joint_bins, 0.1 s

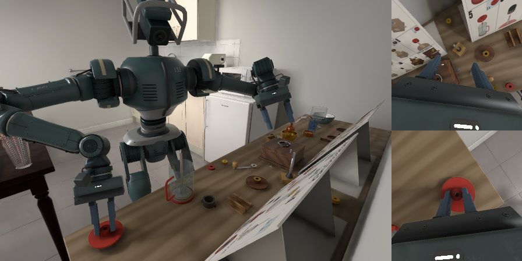R joints 80 71 -105 125 -137 64 79, 435 -305 37, 47 -8 -88, -18 -98 0, 25. L joints 57 62 -38 124 -116 103 19, 456 306 218, 46 9 -89, -38 -88 -28, 71. Torso joints 366. Base. Camera 864 -291 446, -80 47 -37, 51 86 0

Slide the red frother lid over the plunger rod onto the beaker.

133 132 132 133 137 128 114 47 125 134 131 126 131 127 132 107 128 128 128 128
